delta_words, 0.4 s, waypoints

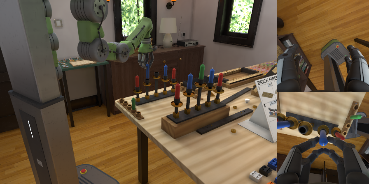R 41 358 1253, -1 100 0, -71 0 -71, 15, tips 19 -14 146, 18 17 146, -18 6 146, -18 -4 146. L -705 499 1294, 0 100 0, 99 0 15, 126, tips 18 74 147, 18 -74 147, -18 -74 147, -18 74 147. Base. Camera 599, -1 40 92, 100 2 0

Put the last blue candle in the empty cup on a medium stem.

R left 2 down 7 away 1 tipaway 0 close 15t500519491i500472486m500474484r500528482 L right 0 tipaway 0 B500500500
